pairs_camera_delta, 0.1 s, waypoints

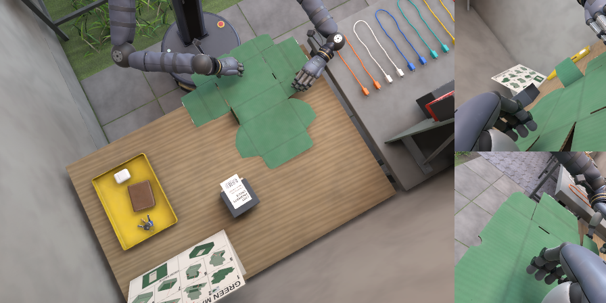R 3 -342 1203, 3 14 99, 91 -41 3, 65, tips 15 6 124, 21 87 125, 4 86 126, -12 88 121, -28 89 109. L 297 -290 1197, -42 60 68, 50 -48 72, 36, tips 15 -21 125, 21 -72 125, 4 -72 125, -12 -73 122, -28 -75 109. Base. Camera 1174, 0 -15 -99

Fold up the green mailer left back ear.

R: position x=+81 y=+59 z=-2 rotation rx=+0.0 ry=-0.1 rz=+0.0 grip=-1 thumb thumb_x=+0 thumb_y=+0 thumb_z=+0 index index_x=+0 index_y=-1 index_z=+0 middle middle_x=+0 middle_y=+1 middle_z=-1 ring ring_x=+0 ring_y=-1 ring_z=+0 little little_x=+0 little_y=+0 little_z=+0 | L: position x=+1 y=+0 z=+1 rotation rx=+0.0 ry=-0.1 rz=+0.0 grip=+1 thumb thumb_x=+0 thumb_y=+0 thumb_z=-1 index index_x=+0 index_y=+0 index_z=+0 middle middle_x=+0 middle_y=+0 middle_z=-1 ring ring_x=+0 ring_y=+0 ring_z=+0 little little_x=+0 little_y=-1 little_z=+0 | base forward=+0 left=+0 turn_left=+0.0
